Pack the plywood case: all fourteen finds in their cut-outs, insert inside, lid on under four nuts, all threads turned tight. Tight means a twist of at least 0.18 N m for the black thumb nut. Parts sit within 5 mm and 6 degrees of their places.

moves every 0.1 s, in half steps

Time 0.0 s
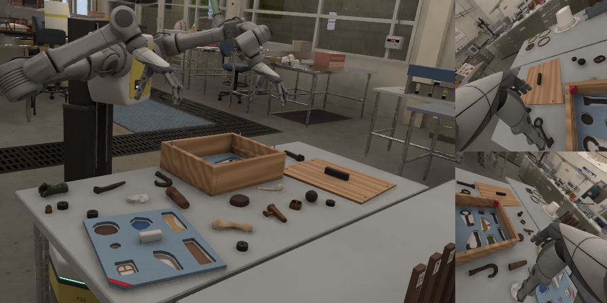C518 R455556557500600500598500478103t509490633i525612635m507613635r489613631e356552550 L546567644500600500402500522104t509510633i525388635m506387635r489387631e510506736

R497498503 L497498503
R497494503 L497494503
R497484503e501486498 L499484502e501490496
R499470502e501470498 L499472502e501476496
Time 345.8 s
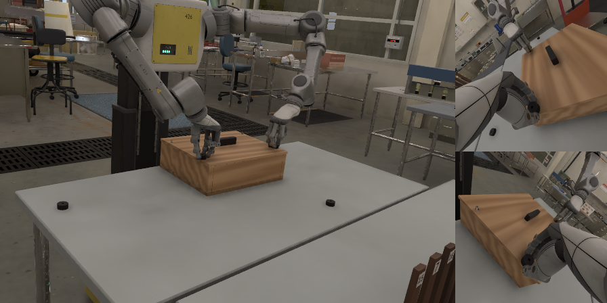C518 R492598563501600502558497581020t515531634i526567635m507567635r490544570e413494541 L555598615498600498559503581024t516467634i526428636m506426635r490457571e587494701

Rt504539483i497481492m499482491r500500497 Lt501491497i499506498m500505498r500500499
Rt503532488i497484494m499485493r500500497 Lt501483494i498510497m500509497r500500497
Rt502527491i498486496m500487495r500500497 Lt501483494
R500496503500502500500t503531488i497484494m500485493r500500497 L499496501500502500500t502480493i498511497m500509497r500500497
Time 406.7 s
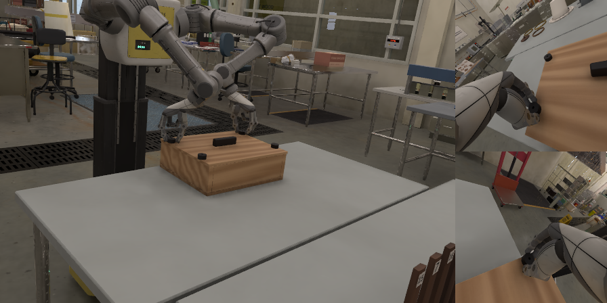C518 R463598599497600501402497520022t515532635i526571636m507570636r489543571e428493592 L526598651502600499402502521022t515469635i526430636m507431636r489456571e549501712

R499498501500504500500t500502499i499495499m500498499 L497498500501504499500m500506500
R499500501500528500500t500505498i499493498m500498498r500500498 L497498500500526500500t501495499i499504499m500502499
R500500500500554500500r500500497 L497498500500554500500t501493498i499505499r500500497e514484535
R500498500500578500500t500505499i500495499r500500497 L496498502500578500500t501493498
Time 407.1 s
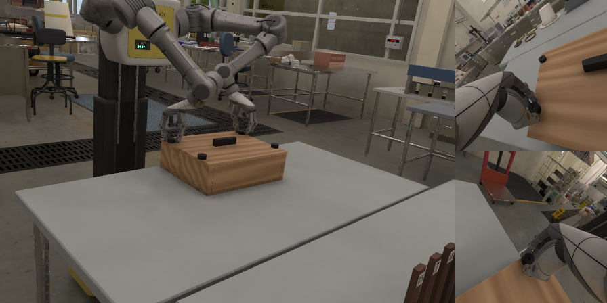C518 R463598599497600501408497539021t516532634i526570636m507570635r489544569e426494590 L526598650503600499408503539021t515469635i526430636m507432636r489456571e551500716

R497498500500592500500t500504499r500500497 L497498503499592501500r500500497e522470571
R497498500500598500500t500504499i499495499r500501497 L497498503499598501500r500500497
R497498500500596497500 L497498503499598501500m500503499r500499497e515474570
R496498499500596497500 L499498501499598501500
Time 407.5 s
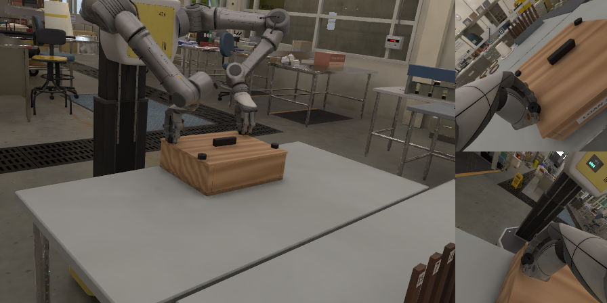C518 R463598599498600502453497588021t515532634i526570636m507569635r489544566e412498583 L526598650502600498453502588021t515468634i526430636m507431636r489456566e555493730

R496498502501598499500e416502467 L499498501499598501500
R496498502501598499500 L499498501499596501500
R496498502500594497500 L497498503500594503500
R496498502500584497500 L497498503500584503500
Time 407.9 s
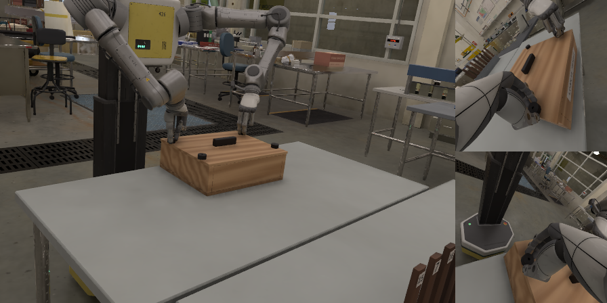C518 R463598599499600502522498598021t515531634i526569636m507569635r489545566e393497577 L526598650501600497522502598021t515468634i526430636m507432636r489455566e556491738

R496498502501570499500 L497498503500570503500
R497498503501540499500 L497498503500540503500
R497498503500514497500 L497498503500514503500
hold
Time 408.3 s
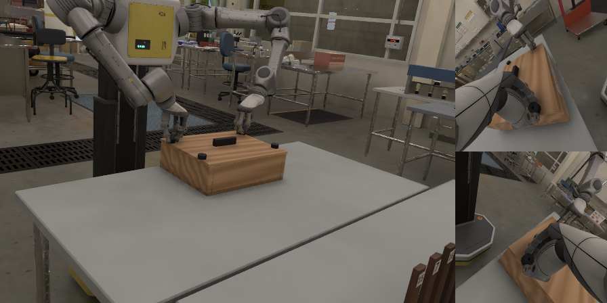C518 R463598599501600503553497585021t515531634i526569636m507569635r489545566e384496575 L526598650499600497553503585021t516468634i526430636m507431636r489455566e556493737

hold
L497498503501498501500
hold
R496498504
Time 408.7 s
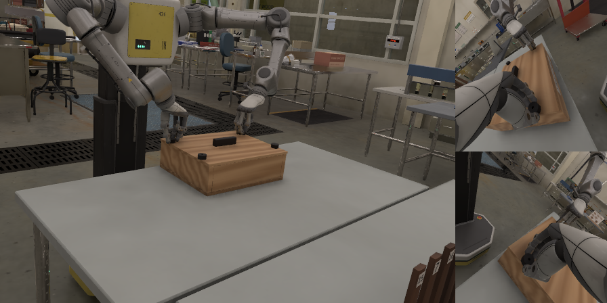C518 R463598599501600503553497585022t515531634i526569636m507569635r489545566e384496575 L526598650499600498553503585021t516468634i526430636m507431636r489455566e556493737

hold
Lt500495499r500500499
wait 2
R496498504500530500500 L497498503500528500500
R496498504500562500500 L496498502500560500500e497516468
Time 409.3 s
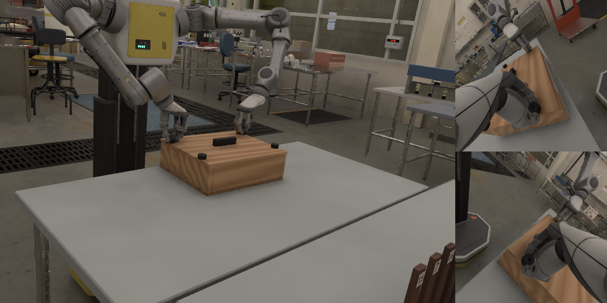C518 R463598599501600503564497577022t515531634i526569636m507569635r489545566e382496575 L526598650499600497565503576021t516468634i526429636m507431636r489455565e556493736

R496498504500586500500 L496498502501584501500
R496498504500598500500 L496498502501596501500
R496498504499604499500 L496498502501602501500
R497498506499604499500 L497498503501602499500t500494499i500505499
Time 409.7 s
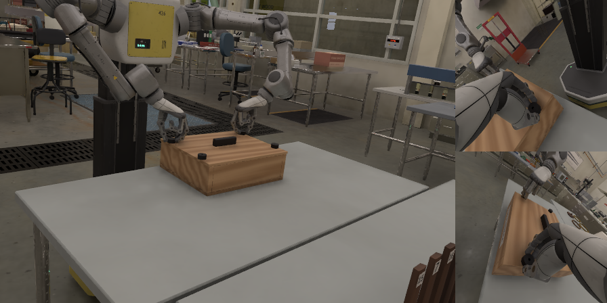C518 R463598599503600501598497517022t515530634i526569636m507568635r489545566e374491575 L526598650497600499599503517021t515468634i526430636m507432636r489455565e553497723

R497498506499594499500 L497498503501594499500t500494499
R497498506499578499500 L499498501503576500500t500494499
R497498506499546499500 L500496503503544500500t500494499i499504499
Lt500494499
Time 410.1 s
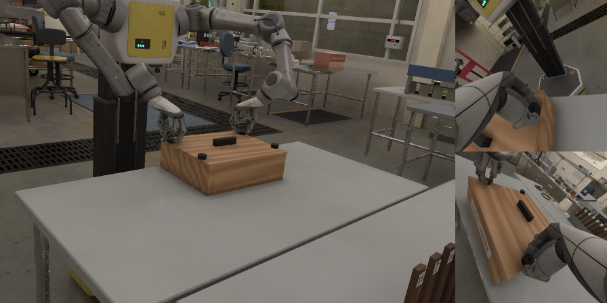C518 R463598599503600500596497473022t515531634i526569636m507569635r489545566e376492575 L526598650497600500596503472021t515468635i526431636m507432636r489455565e547499708

R499498507499502501500 L499498504t500494499
L499498504500500500500t500494499
Lt500494499
R499498504 Lt500494499
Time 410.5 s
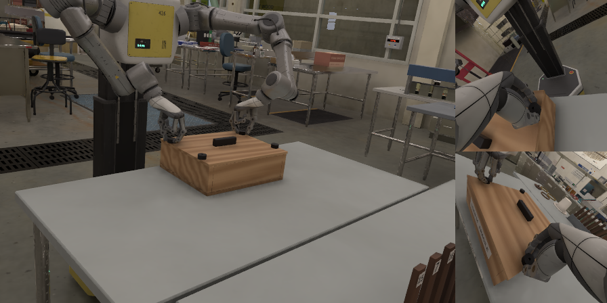C518 R463598599503600500596497472022t515531634i526569636m507569635r489545566e377491575 L526598650497600501596503471021t515469635i526431636m507432636r489455565e547499708

R499498504500506500500 L499498504500504500500t500494499
R500498506500532500500e504526498 L499498504500530500500t500494499
R500498506500562500500 L499498501500562500500t500494498
R499498504500588500500 L499498501500588500500t500493498e455498419
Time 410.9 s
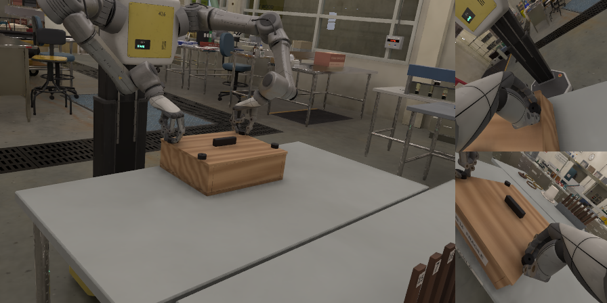C518 R463598599503600499583497444022t515531634i526569636m507569635r489545566e378495575 L526598650497600501583503444021t515469635i526431636m507432636r489455565e545499703

R500498506497606500500e585542507 L499498501501604499500t500493498
R500498506497612500500 L499498501501612499500t500494499
R500498506499610501500e596542519 L499498501501610499500t500494499
R502498504497600503500 L499498501501600499500t500494499
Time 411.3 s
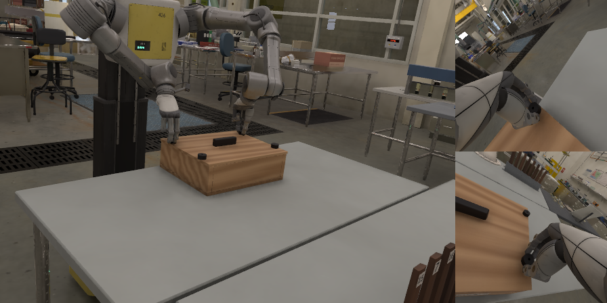C518 R463598599502600499528498404022t515531634i526569636m507569635r489545566e394504577 L526598650499600502528503404021t515469635i526431636m507432636r489455565e535495688

R503498506497582503500 L497498503501582499500t500494499e475486472
R500498506497550503500 L497498503501548499500t500494499
L500498503500518500500t500494499
Lt500494499
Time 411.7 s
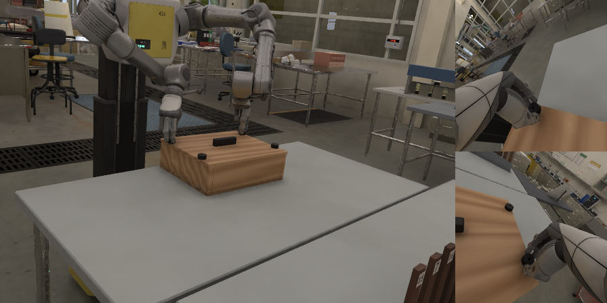C518 R463598599500600497490497401022t515531634i526569636m507569635r489545566e402509580 L526598650500600503489503401021t515469635i526430636m507432636r489455565e531492685

L499498501t500494499
R500496503t500504499i500497499 Lt500495499i500503499m500502499
R500492503t500501500i500499500m500499500 L499494501t500499500i500501500m500501500
R500490503t500499500i500501500m500501500 L499488501t500501500i499500500m500499500
R500490503 Li499500500
